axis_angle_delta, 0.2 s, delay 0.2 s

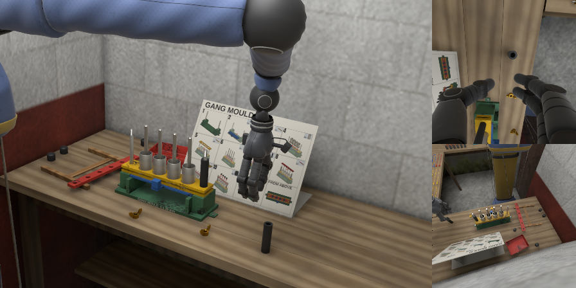R 609 -581 171, -1 0 -100, -99 -12 1, 37, tips 0 -30 176, 15 29 178, -15 29 178. Base. Camera -565 -1237 860, 76 52 -39, 58 -81 6

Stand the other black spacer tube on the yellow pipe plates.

position: -1.2 -5.7 -3.7; rotation: 0.32 -0.95 0.00 1.0; gripper: 3.8; thumb: 0.0 0.0 0.0; index: 0.0 0.1 0.0; middle: 0.0 0.0 0.0
base: 0.0 0.0 0.0
